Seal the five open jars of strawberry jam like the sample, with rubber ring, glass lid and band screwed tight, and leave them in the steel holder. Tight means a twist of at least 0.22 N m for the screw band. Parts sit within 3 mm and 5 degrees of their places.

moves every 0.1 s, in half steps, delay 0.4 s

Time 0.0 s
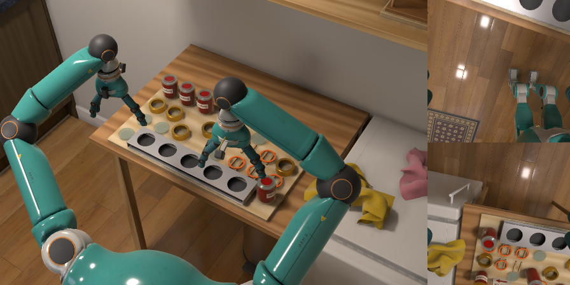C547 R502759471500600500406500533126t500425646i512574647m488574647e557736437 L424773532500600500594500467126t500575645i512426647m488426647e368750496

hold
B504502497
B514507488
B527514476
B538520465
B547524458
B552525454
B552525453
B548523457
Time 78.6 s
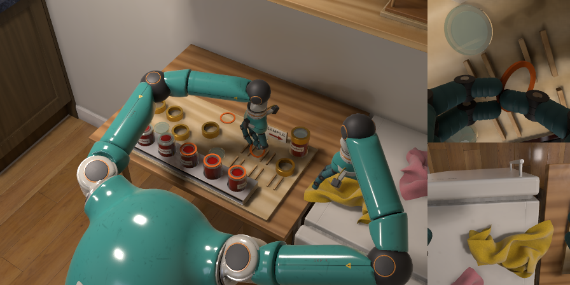C547 R572786469500600500417499556126t500425646i512574647m488574647e581761403 L517828555495600508551510414000t500510629i512495630m488495630e448772561

L399468507e402482507
L400472508e402482500
L398476508e400486494
L398480508
L396484509
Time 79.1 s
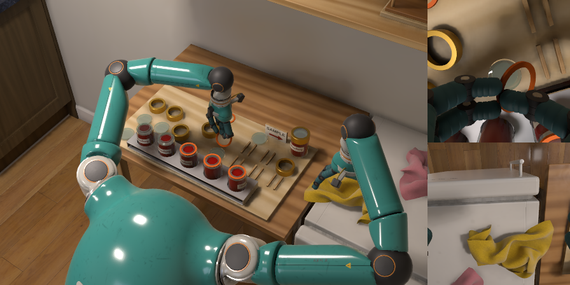C547 R572787469500600500417499556126t500425646i512574647m488574647e581761403 L491817557496600508551509414000t500510629i512495631m488495630e422766567

L396490509
L403502509
L415516507
L441530505
L474536502
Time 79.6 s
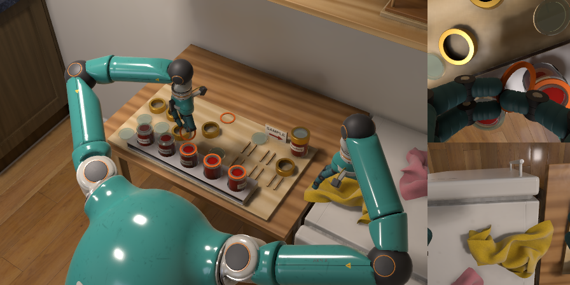C547 R572786469500600500417499556126t500425646i512574647m488574647e581761403 L463812560496600508551509414000t500510629i512495631m488495630e394764565

L494530499
L500514500501500502500
L500504500
hold
hold
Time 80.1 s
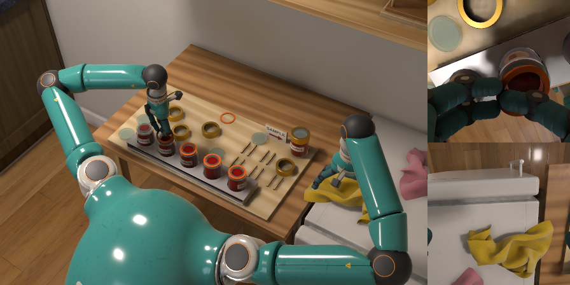C547 R571786469500600500417500556126t500425646i512574647m488574647e581761403 L447818561495600508551509414000t500510629i512495631m488494631e375767559

L504498499
L507496500
L504498499
L500504500
L498510501
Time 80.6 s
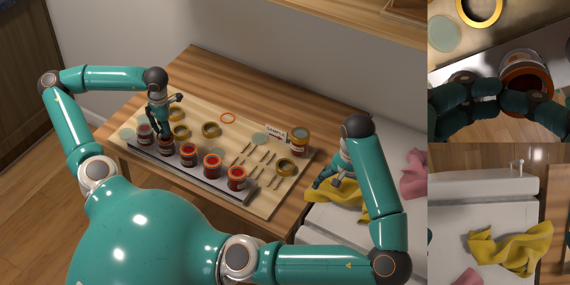C547 R572786469500600500417500556126t500425646i512574647m488574647e581761403 L447819561495600508551510414000t500510629i512494631m488494631e375767559

L498512504
L498508504
L498506501
hold
hold
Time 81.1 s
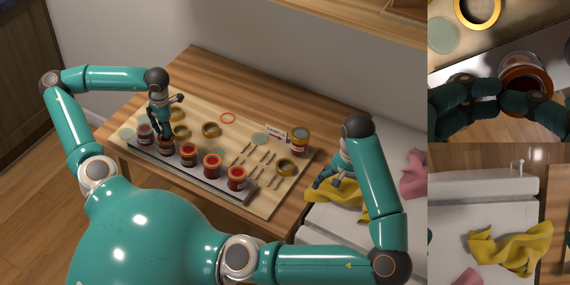C547 R572786469500600500417500556126t500425646i512574647m488574647e581761403 L447820561495600508551509414000t500510629i512494631m488494631e376767559

Lm500502499
Lt500499500i500501500m500501500
Lt500501500i500499500m500499500
Lt500502500i500498500m500498500
Lt500504500i500496500m500496500
Lt500505500i500495500m500495500
Lt500508501i500493500m500493500
Lt500508501
